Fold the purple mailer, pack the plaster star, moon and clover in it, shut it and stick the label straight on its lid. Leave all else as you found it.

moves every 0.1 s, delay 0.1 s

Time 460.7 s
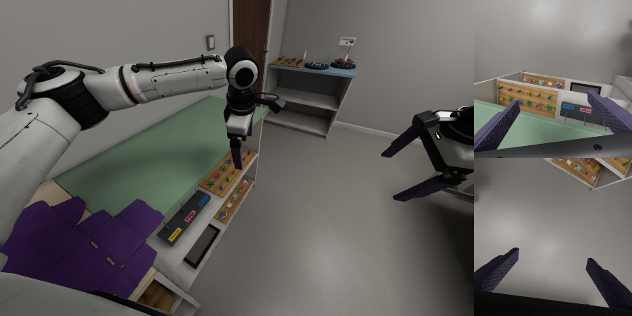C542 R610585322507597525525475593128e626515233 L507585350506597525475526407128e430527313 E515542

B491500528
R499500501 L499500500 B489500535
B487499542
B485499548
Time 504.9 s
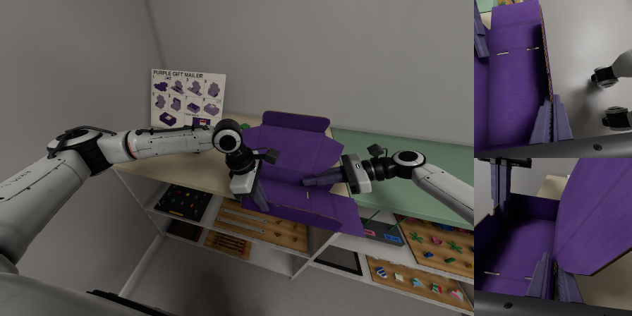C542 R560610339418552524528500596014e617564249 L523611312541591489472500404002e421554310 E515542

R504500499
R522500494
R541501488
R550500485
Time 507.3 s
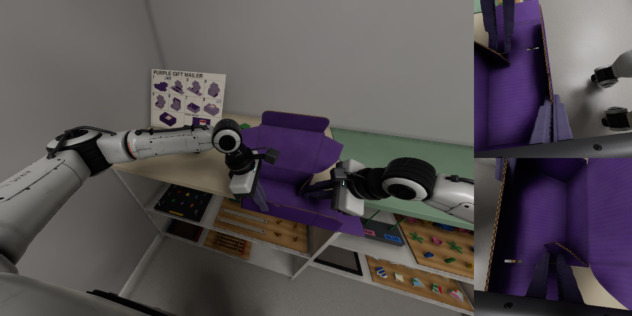C542 R559612328477584549533459585014e628550238 L523611312541591489473500404002e421555310 E515542

R490500517499501495500
R495500511
R498500504500500499500
hold
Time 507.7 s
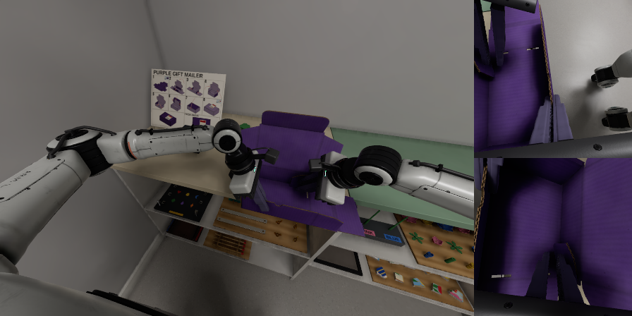C542 R555612334483586548532459585014e621550249 L523611312541591489473500404002e421554310 E515542

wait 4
L500500499
hold
hold
R507500490501499504486
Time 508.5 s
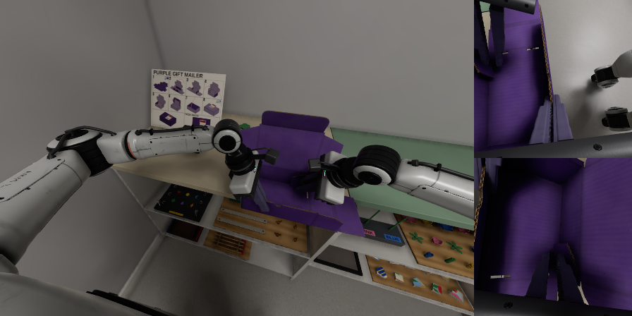C542 R555612334483586548532458585014e621550249 L523611312541591489473500404002e421555310 E515542

R515500480502498508500
R524500480502498510500
R529500482501497510500
R534501473494497505500
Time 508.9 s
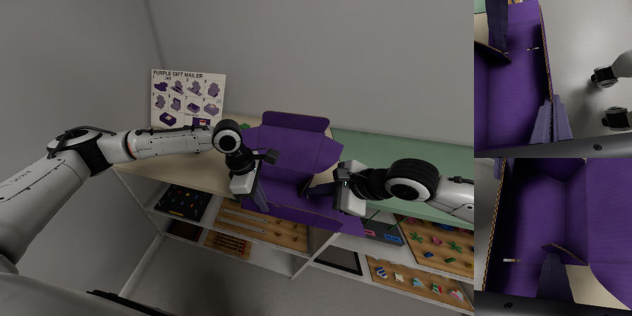C542 R563612327472582550534460585000e628551237 L523611312541591488472500404002e421555310 E515542

R535501461486498500500
R528500454482498498500
R520500450482498497500
R510500446483498495500
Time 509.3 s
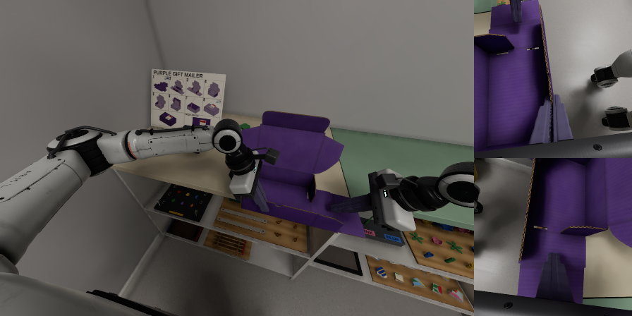C542 R577612309470590532532478592000e633547223 L523611312540591488472500404002e421555310 E515542

R500500446484498495500
R490501454486498495500
R483502467488499495500
R471502490492499495500
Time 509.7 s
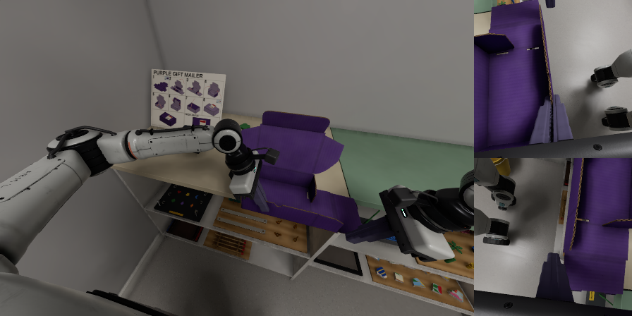C542 R575612288476596511528496596000e634545218 L523611312540591488472500404002e421555310 E515542

R466502512496499496500
R484501525498500498500
R506500530e493499521
R511500532e494497517
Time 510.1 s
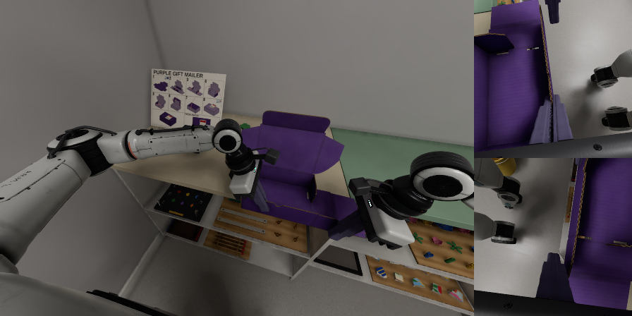C542 R567613294480598505528500596000e630546233 L523611311540591488472500404002e422554310 E515542

R505499533
R495499533
R486499530
R479501523499500500500
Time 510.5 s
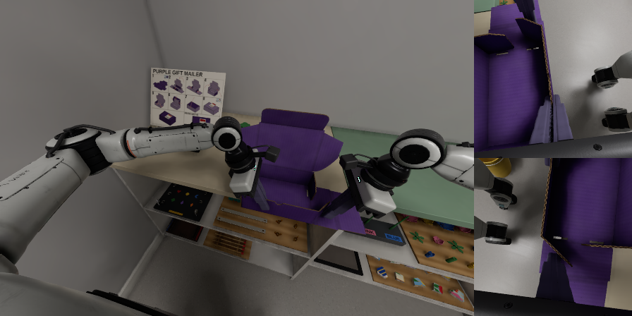C542 R567611308480598505528501596000e626545242 L523609312541591489474500403002e421554310 E515542

R475502516496500501500
R471504507494500502500 L500500499
R469506499494499502500
R474505493495499502500
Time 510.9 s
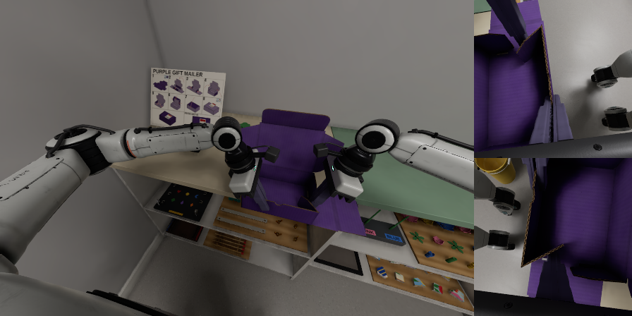C542 R555612313478598498527509596000e618546255 L523610312541591489473500404002e421554310 E515542

R482503490496500502500
R491501493498500501500
R497500497
hold
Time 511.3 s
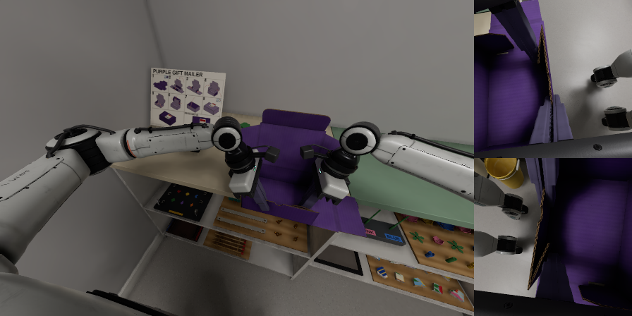C542 R548613310476597493526514596000e614548259 L523609311541591488472500404002e421554310 E515542

hold
R513498507503500499500e505493496
R526496513506501498500
R532494507507501498500
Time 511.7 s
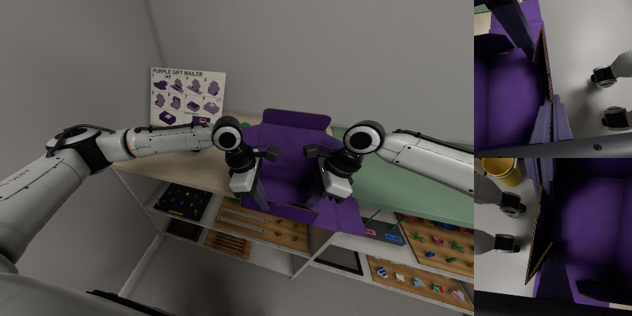C542 R552612312478597496527510596000e615546258 L523609311540591488472500404002e421553310 E515542

R534494497508501499500
R540495487511501506500
R547497480512501514500
R552499476511501516500
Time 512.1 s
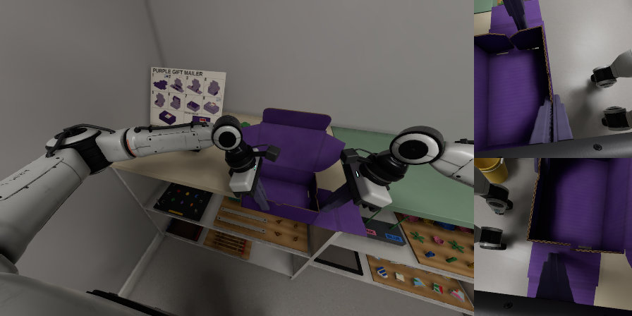C542 R569610310472596510528498596000e626545243 L523609311540591488472500404002e422554310 E515542

R552501476509501514500
R552502477509500513500e510494440
R550504479509500513500e504493450
R539512483507500512500e501497466
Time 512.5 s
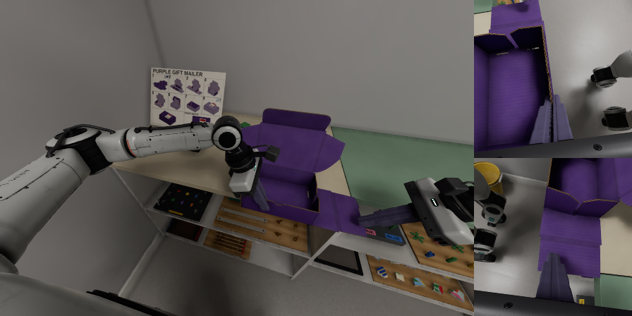C542 R592611299452584524531490595000e635546212 L523609312540591488472500404002e421554310 E515542

R524522489505500510500e500501485
R506532497504500508500
R492536502502500505500
R479528505501499502500
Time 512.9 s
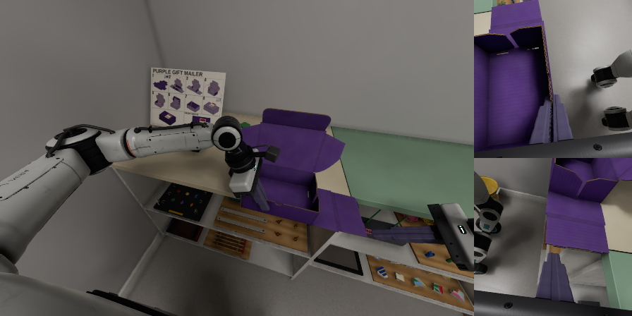C542 R600622296441574531533487594000e635546203 L523609312541591488472500404002e421554310 E515542

R473511507
R481479505501501499500
R492450503503502497500
R491442505504502494500
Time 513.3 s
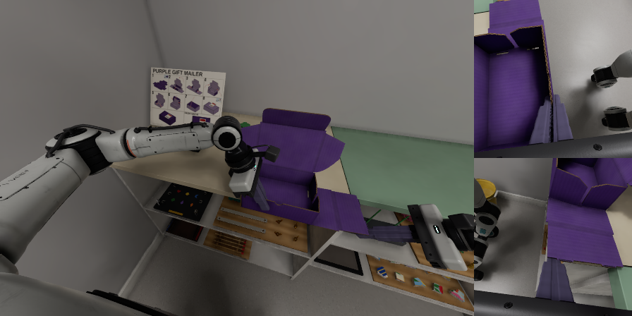C542 R591620298441574532533486593000e635548205 L523609312541591488473500404002e421554310 E515542

R485447511503503491500
R477453519501503488500
R470458525500502487500
R466468529497502487500e496493556
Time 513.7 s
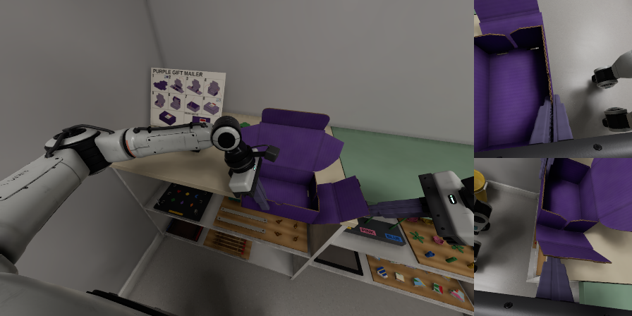C542 R583597304454581537533477591000e635543205 L523609312541591489473501404002e421554310 E515542

R464478531494502486500
R462489530492501485500
R462499525490501486500
R476502515494501492500
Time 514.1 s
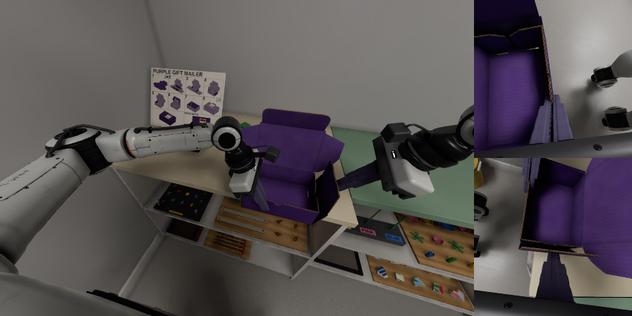C542 R567589317474592529530479593000e630540233 L523609312541591489473500404002e421554310 E515542

hold
R500500499500500500500
hold
hold
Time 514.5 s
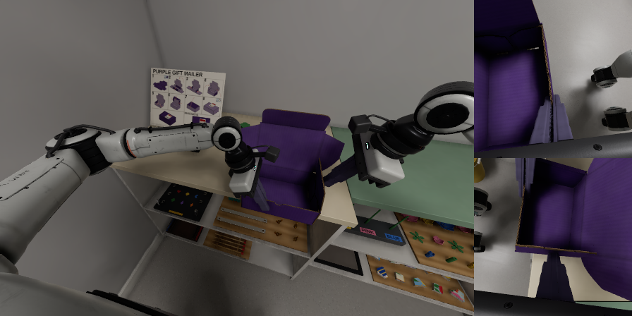C542 R563589319479594526530481593000e625538245 L523609312541591489473500404002e421554310 E515542

hold
hold
R495505502495500493540
R489509504490501486540
R486513505489501486540
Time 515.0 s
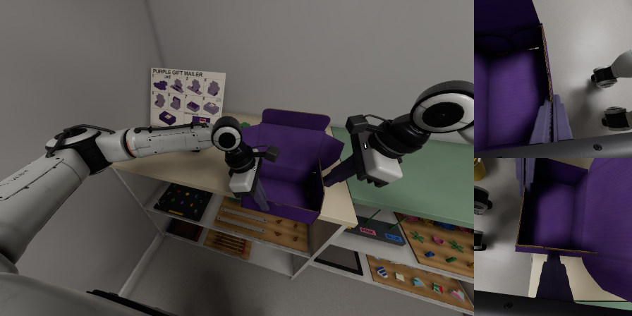C541 R562590319483596523529483594000e623538249 L523609312540591489473500404002e421554311 E515542

R486517504490500489540
R479521505491500492540
R473524506492500494537
R480526504494500496500
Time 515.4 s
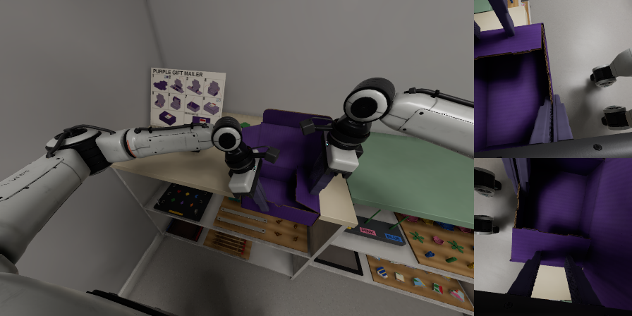C542 R556597322501600508528492596052e609536264 L523610311540591488471500404002e421554310 E515542

R493527500495501497500e485508512
R499528500497501500500e493509505
R499529500498500502500
R501527500
